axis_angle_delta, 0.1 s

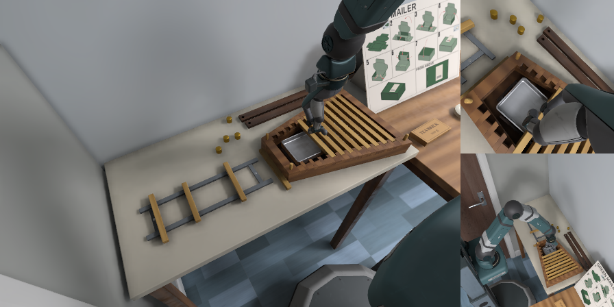R 443 -32 96, -56 5 -83, 82 -7 -56, 0, tips 34 62 107, 20 42 64, 5 48 119. Base. Camera 142 357 594, 58 -25 -78, -49 -87 -9

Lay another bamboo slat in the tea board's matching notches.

position: -2.2 4.0 0.1; rotation: 0.01 0.30 0.95 3.7; thumb: 0.0 0.1 0.0; index: 0.0 -0.1 0.0
base: 0.0 0.0 0.0
